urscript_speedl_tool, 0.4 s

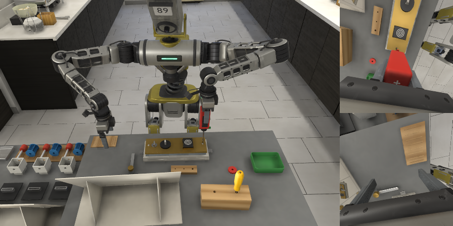R -321 835 874, 0 100 0, 0 0 100, 110. L 136 726 874, -1 100 0, 0 0 100, 42. Base. Camera 948, -2 62 78, 100 3 0

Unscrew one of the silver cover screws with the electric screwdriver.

speedl(in_tool([0.000, 0.000, 0.000, 0.00, 0.00, 0.00]), a=5) # right
rq_move(1) # right
speedl(in_tool([0.001, 0.000, -0.030, 0.00, 0.00, 0.00]), a=5) # left
rq_move(182) # left
set_base([0.000, 0.000, 0.000])
